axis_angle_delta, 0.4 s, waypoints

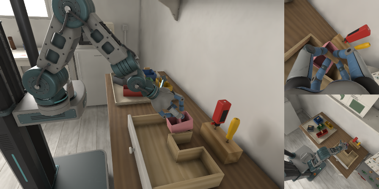R 589 -236 158, 76 -2 -65, -3 -100 1, 43, tips 0 -30 157, 18 0 155, 0 31 158, -15 0 154. Base. Camera 267 -742 562, 25 84 -49, 97 -26 5

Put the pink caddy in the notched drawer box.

position: 0.5 -0.4 -3.8; rotation: 0.29 0.95 0.12 0.9; gripper: 2.7; thumb: 0.0 3.3 -1.8; index: -3.4 0.0 -2.5; middle: 0.0 -4.7 -3.0; ring: 3.1 0.0 -2.4
